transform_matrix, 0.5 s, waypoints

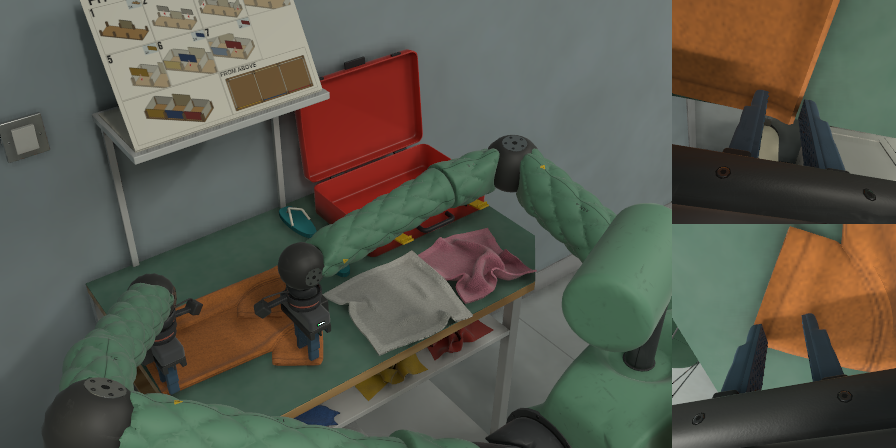R 638 209 826, 0 0 -100, 100 1 0, 32. L 717 474 824, -1 0 -100, -100 -1 1, 29. Camera -408 791 1978, 69 -43 -58, -55 -83 -3
right matrix: -0.010 1.000 0.002 0.638 1.000 0.010 -0.003 0.209 -0.004 0.002 -1.000 0.826; gripper: 0.032
left matrix: 0.009 -1.000 -0.007 0.717 -1.000 -0.009 0.003 0.474 -0.003 0.007 -1.000 0.824; gripper: 0.029

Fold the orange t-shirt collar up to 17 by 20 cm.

right matrix: -0.011 1.000 0.001 0.637 1.000 0.011 -0.005 0.209 -0.005 0.001 -1.000 0.814; gripper: 0.028
left matrix: 0.008 -1.000 -0.004 0.717 -1.000 -0.008 0.003 0.474 -0.003 0.004 -1.000 0.812; gripper: 0.026
